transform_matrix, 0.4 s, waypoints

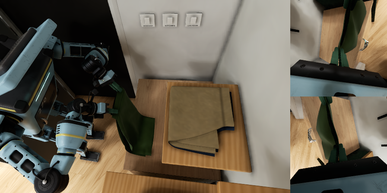R 501 -41 982, 61 28 -74, 78 -6 62, 5. L 501 90 991, 59 -24 -77, -78 5 -62, 4. Base. Camera 795 -425 1817, -15 50 -86, 99 11 -10
right matrix: -0.127 0.784 0.608 0.501 0.959 -0.061 0.279 -0.041 0.255 0.618 -0.744 0.982; gripper: 0.005
left matrix: -0.188 -0.785 0.590 0.501 -0.969 0.051 -0.240 0.090 0.158 -0.617 -0.771 0.991; gripper: 0.004
base: 0.000 0.000 0.000

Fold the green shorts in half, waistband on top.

right matrix: -0.140 0.807 0.573 0.497 0.958 -0.035 0.283 -0.038 0.248 0.589 -0.769 0.942; gripper: 0.000
left matrix: -0.157 -0.807 0.569 0.495 -0.973 0.028 -0.230 0.093 0.170 -0.590 -0.790 0.950; gripper: 0.000
